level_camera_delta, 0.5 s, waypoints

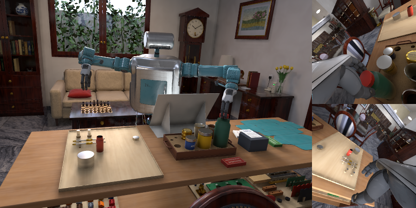R -411 298 1330, 0 100 0, 1 0 -100, 67, tips 16 6 124, 24 87 125, 7 88 126. L 385 357 1107, 1 100 1, 35 -1 94, 55, tips 15 -11 124, 24 -81 126, 7 -82 125. Base. Camera 1391, 2 28 96, 100 -6 0

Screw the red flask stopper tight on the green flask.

R500500500500500500501t500499500i500500500m500500500 L501501497499387501499t500500500i500500500m500501500 B500500500
